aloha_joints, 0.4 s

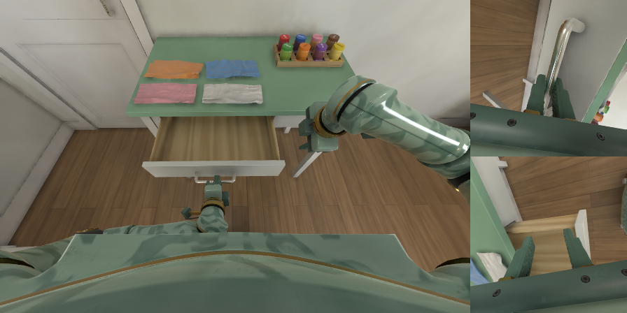R joints 60 49 -57 137 99 -130 29, 425 -201 902, 34 -1 -94, -94 1 -34, 44. L joints 20 25 -81 118 -9 -106 27, 353 66 733, 83 2 -56, 56 1 83, 12. Torso joints 269. Base. Head 0 62. Camera 160 0 1284, 47 0 -88, 0 -100 0
[0.349, 0.441, -1.420, 2.058, -0.154, -1.847, 0.470, 0.11, 1.047, 0.862, -0.988, 2.393, 1.735, -2.268, 0.511, 0.40, 0.269, 0.000, 0.000, 0.000, -0.001, 1.081]

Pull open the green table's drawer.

[0.336, 0.438, -1.424, 2.062, -0.151, -1.851, 0.471, 0.00, 1.048, 0.863, -0.988, 2.395, 1.736, -2.269, 0.513, 0.40, 0.269, 0.000, 0.000, 0.000, 0.000, 1.080]
